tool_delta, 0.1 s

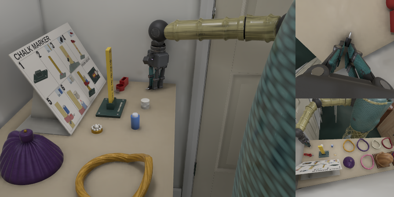R 42 499 1076, -3 100 -2, -55 0 84, 13. Camera 518, 1 47 88, 100 -1 0

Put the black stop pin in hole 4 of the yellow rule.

R501500496500500500489
